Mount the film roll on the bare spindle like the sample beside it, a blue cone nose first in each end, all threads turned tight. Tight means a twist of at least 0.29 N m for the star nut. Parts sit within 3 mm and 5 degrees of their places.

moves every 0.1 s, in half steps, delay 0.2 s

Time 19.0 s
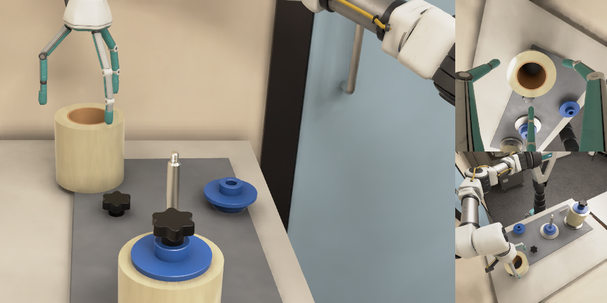C525 R443633573500600500600500508150t500419699i570541699m429541700e532565582

R505574496t500500501i499500500m501499500
R504570499t500499500
R504552499
R504534499i501500500
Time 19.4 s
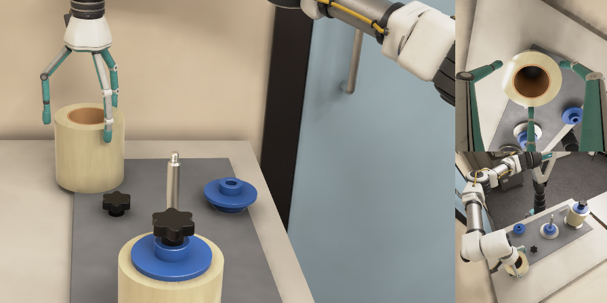C525 R443643573500600500600500508142t500422700i567539700m433539700e532569583

R503518497
hold
hold
R504498499
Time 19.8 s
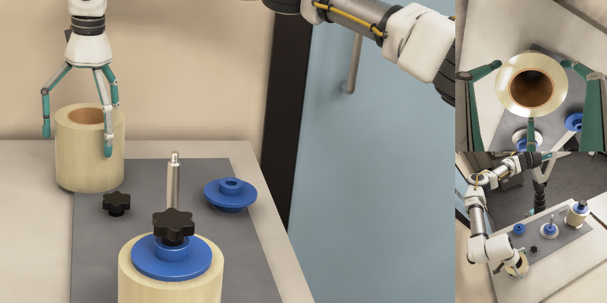C525 R443650573500600500600500507145t500421699i568539700m432539700e532572584

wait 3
Rt500503500i498499500m502499500
Rt500505500i496498500m504498500
Rt500505500i496498500
Rt500505500i496497500m504498500
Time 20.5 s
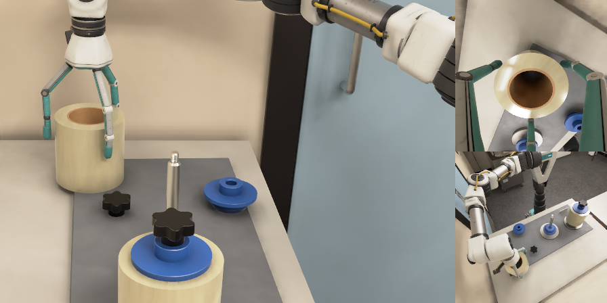C525 R443650573500600500600500507142t500423699i567539700m433539700e533572584

Rt500505500i496497500m504498500
Rt500505500i496497500
Rt500505500i495498500m504498500
Rt500501500i495498500m504498500
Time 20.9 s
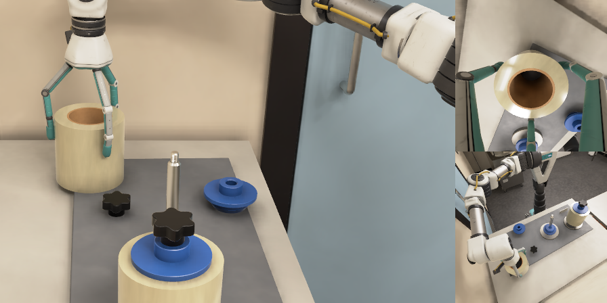C525 R443650573500600500600500507128t500430699i561535699m438536700e533572584

Ri499500500m504498500
Rt500513501i485491501m514492501
Rt500526500i469482500m529483500
Rt500536498i456474496m542475496
R503494497m542475496
R503484497i457473495
R503468497e496486493
R505436496
R506400492
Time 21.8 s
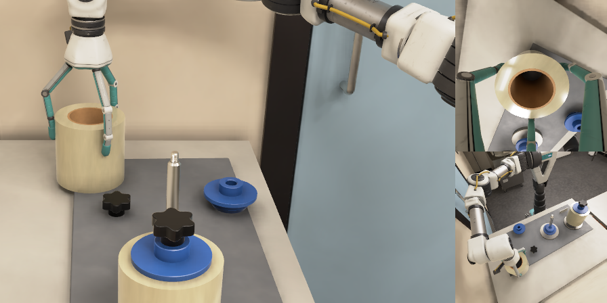C525 R443650573500600500600500508122t500434699i559535700m442534700e532572584

R513370481
R518350473
R527348460
R535350446
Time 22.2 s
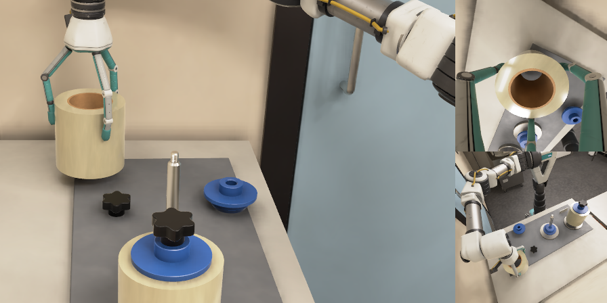C525 R443642573500600500600500507122t500434699i559535700m442534700e533567584

R545364432i457472495m542475496
R551378420
R558392409e515458493
R564404399e515462493
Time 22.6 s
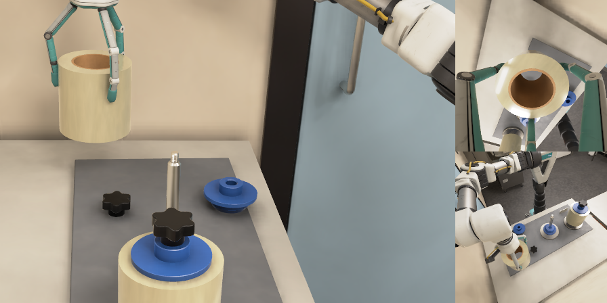C525 R446621567500600500600500507122t500434699i559535700m442535700e535559583

R568416393e512464492
R571426388i458472496e510470492
R574436385e504470488
R574442381e504474488
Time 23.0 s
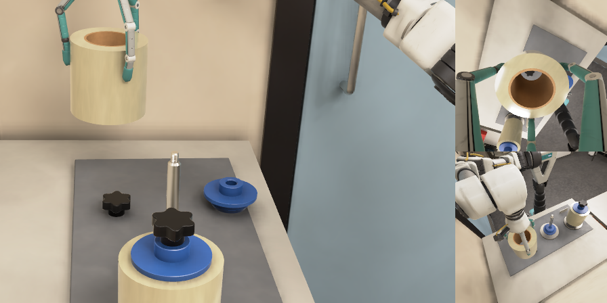C525 R456604551499600500600501508122t500434699i559535700m442535700e538552583

R576446380e499476484
R576446378e495474478
R576450380e494470475
R576452380e493468471
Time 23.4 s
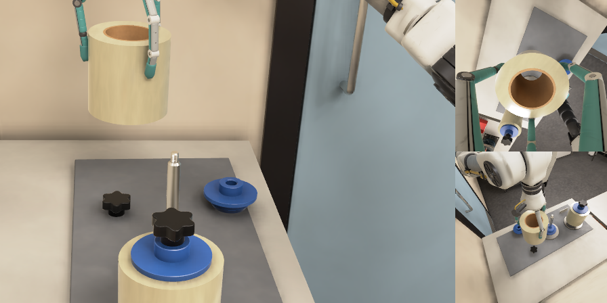C525 R467596533499600500600501508122t500434699i559535700m442535700e539547581

R574456381e491468467
R571464384e489472466
R562474400e490476470
R551484420e492482475
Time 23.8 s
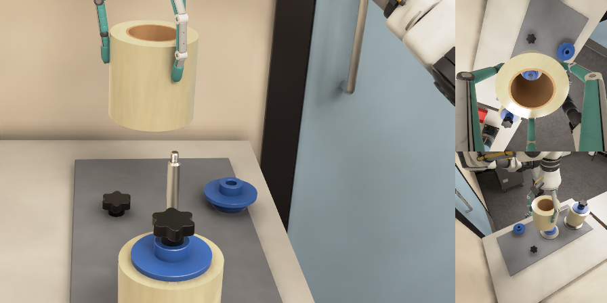C525 R478589515499600500600500507122t500434699i559535700m442535700e538542576

R537494448i457472495m541475496e494494487
R524500469e496500495
R512502485e498504501
hold
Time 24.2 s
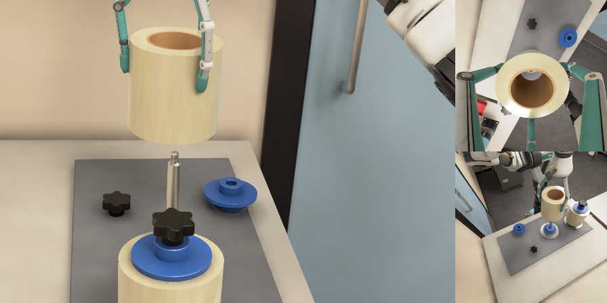C525 R487588501500600500600500507122t500434699i559535700m442535700e536538571

R505494496
hold
hold
hold
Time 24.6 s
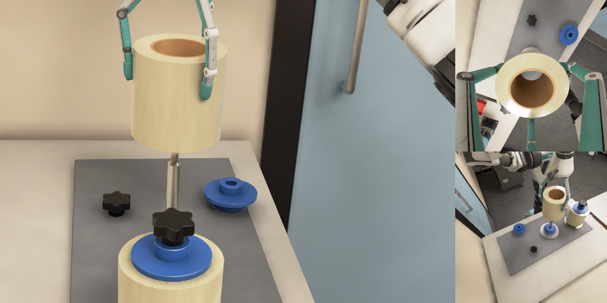C525 R488589499500600500600500507122t500434699i559534700m442535700e536538571

hold
R506490498
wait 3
R503502497
R503516497
R503546497
R503572497m540474496
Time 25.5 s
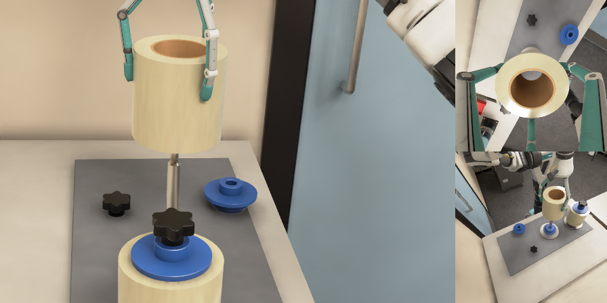C525 R488590499500600500600500507122t500434699i559534700m442535700e536538571

R503594497
R503608497e492546526
R503614497e490546522
R504616499e489546518
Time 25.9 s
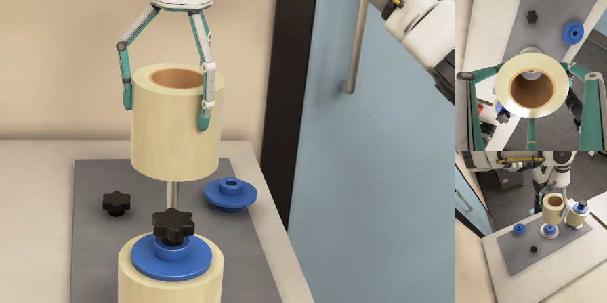C525 R488600499500600500600500507122t500434699i559534700m442534700e535543573

R504614499e489546516
R504606499e490542514
R504586499
R506564498
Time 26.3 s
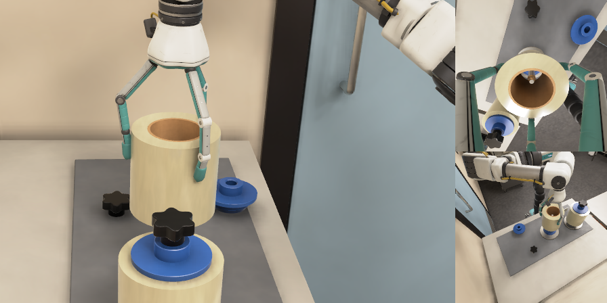C525 R488623499500600500600500507122t500434699i559534700m442534700e533550576

R505548496
R503536497
R503526497
R504516499
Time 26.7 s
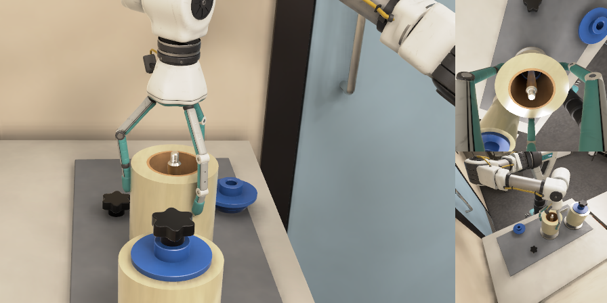C525 R488635499500600500600500507122t500434699i559534700m442534700e531555576

R504506499
hold
R503494497
hold
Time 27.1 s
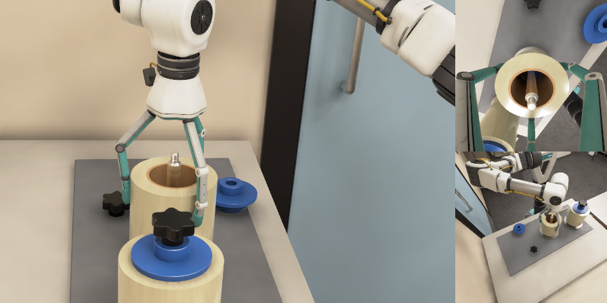C525 R488639499500600500600500507122t500434699i559534700m442534700e530557577

hold
R504498499t501517500i478486500m521487500
R504496499t500499500i500500501m500500501
R504494499i501500500m499500500
R504490499t500499500i501501500m499501500
R504482499t500499500i501501500m499501500
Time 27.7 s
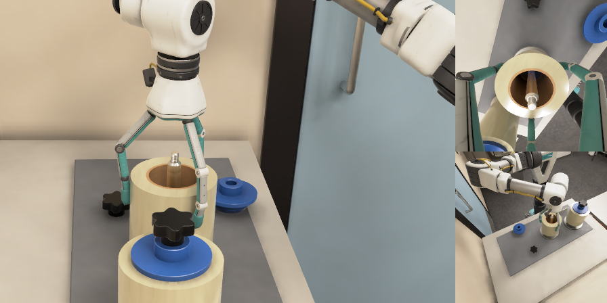C525 R488639499500600500600500507125t500432699i561535700m441535700e530557576

R504468499t500498500i502501500m498501500
R502440499t500490500i507504500m493504500
R503414501500498500500t500488500i507504499m492504499e516470503
R511396520500488500500t500493500i505502499
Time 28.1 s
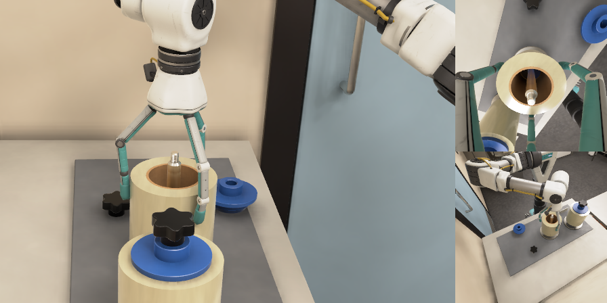C525 R488636499500600500600500507130t500429699i563537700m439536700e530556577

R522396541500478500500i501500500
R537422574500466500500m499500500
R546454601500458500500
R554488619500450500500
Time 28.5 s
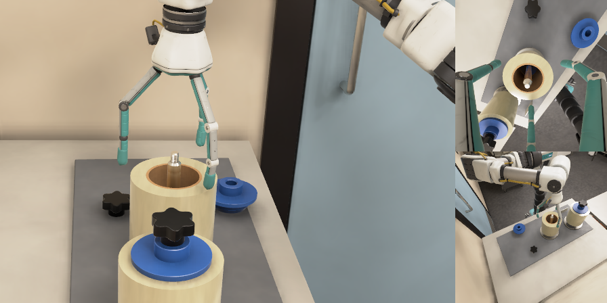C525 R489623501500600500599500512146t500420699i569540699m432540699e534552578

R556510625502446499500
R558522624502442499500e597568590
R557528622502440499500
R557534620502438499500
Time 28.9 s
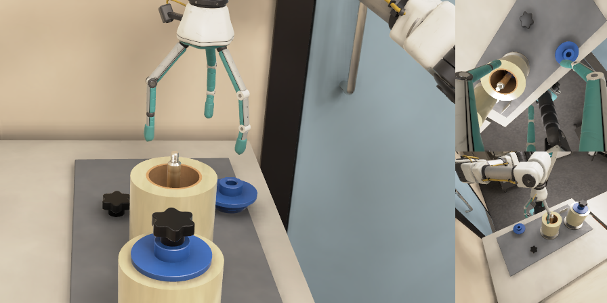C525 R497619521500600499592501540146t500420699i568539700m431540699e546558592

R555544617502438499500
R551560610502440499500
R547578598502442499500
R536594579502448499500
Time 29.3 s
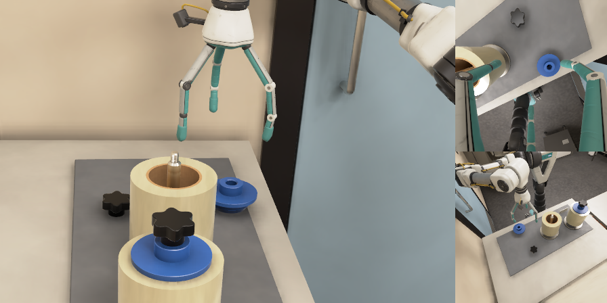C525 R505625541500600500573501568146t500420699i568539700m431540699e561570604

R528604558502456499500
R518596534502466499500
R512578517500476500500
R506552506501484502500
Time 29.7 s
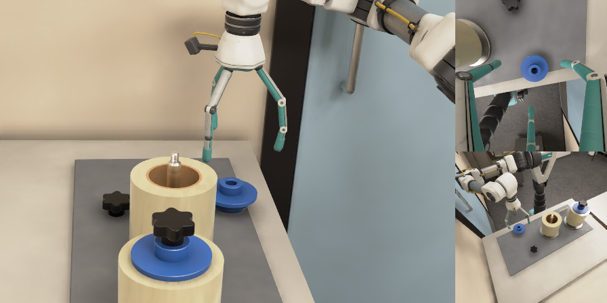C525 R511640553500600500552500585146t500420699i568539700m431540699e575583610

R504532501
R501518497
R501508497500498500500
hold
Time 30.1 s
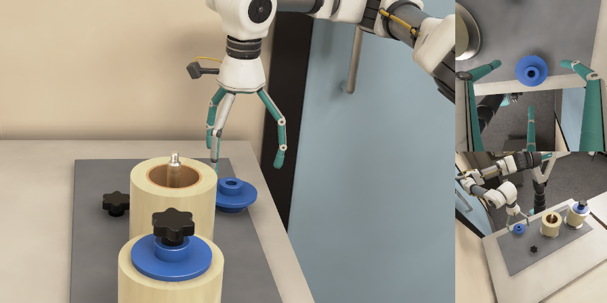C525 R512649555500600500544500590146t500420699i568539700m431540699e579586611

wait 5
R501498497
hold
hold
R502510499t500507500i495497500m505497500
R502524499t500512500i490495500m510494500
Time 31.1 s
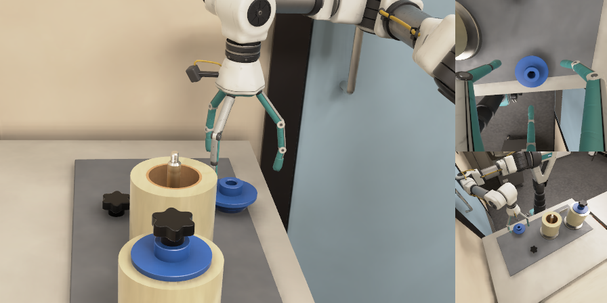C525 R511650555500600500544500590146t500420699i568539700m431540699e579586611

R502544499t500513500i490494500m511494500
R502554499t500513500i490494500m511494500
R501550497t500513500i490494500m511494500
R501536497t500513500i489494500m511494500
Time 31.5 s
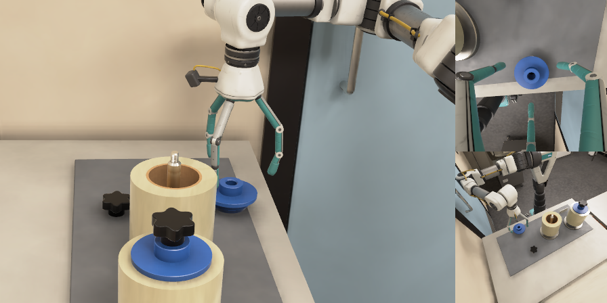C525 R511654555500600500544500590124t500432699i559534699m440535699e580587611

R501520497t500513500i489494500m511494500
R501510497t500512500i489494500m510494500
R502504499t500512500i490494500m510494500
Rt500505500i490494500m510494500
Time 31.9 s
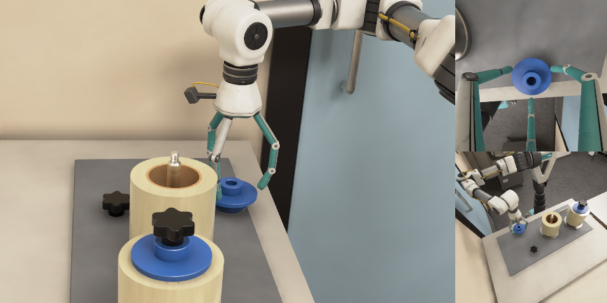C525 R511660555500600500544500590096t500447699i548528699m453528699e580587611

Rt500505500i496497500m504497500
Rt500504500i496498500m504497500
Rt500507499i492496499m507495499
Rt500501500i498499500m502499500
